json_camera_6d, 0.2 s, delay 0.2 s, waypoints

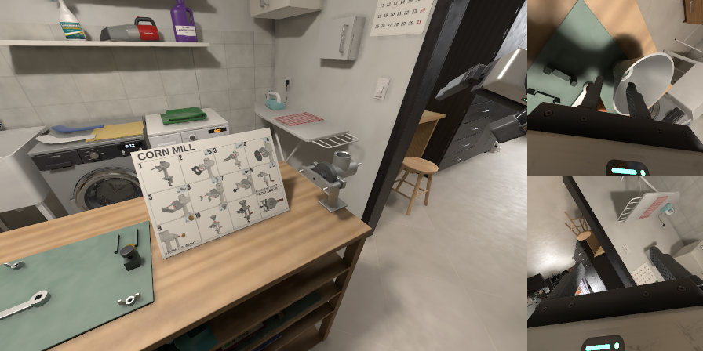R 396 -128 375, 21 -5 98, -86 -49 16, 110. L -663 269 318, -39 65 65, -79 -60 13, 40. Base. Head 14 32. Camera 1354, 0 -85 -53
{"right": {"position": [0.396, -0.128, 0.375], "rotation": [-0.470, 0.870, 0.147, -0.857, -0.490, 0.159], "gripper": 0.110}, "left": {"position": [-0.663, 0.269, 0.318], "rotation": [-0.475, 0.465, -0.747, -0.789, -0.601, 0.128], "gripper": 0.040}, "base": [0.000, 0.000, 0.000], "head": [0.243, 0.558]}

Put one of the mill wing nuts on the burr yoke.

{"right": {"position": [0.396, -0.128, 0.375], "rotation": [-0.470, 0.870, 0.147, -0.857, -0.490, 0.159], "gripper": 0.110}, "left": {"position": [-0.649, 0.246, 0.294], "rotation": [-0.474, 0.466, -0.747, -0.787, -0.604, 0.122], "gripper": 0.040}, "base": [0.000, 0.000, 0.000], "head": [0.241, 0.558]}
